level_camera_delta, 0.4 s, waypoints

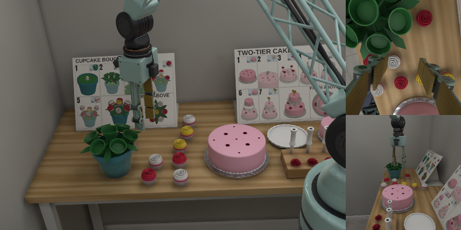R -148 746 1187, -2 100 0, 40 1 92, 66. Base. Camera 930, -4 53 85, 100 7 0

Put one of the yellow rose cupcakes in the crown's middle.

R611589539500545498500 B500500500
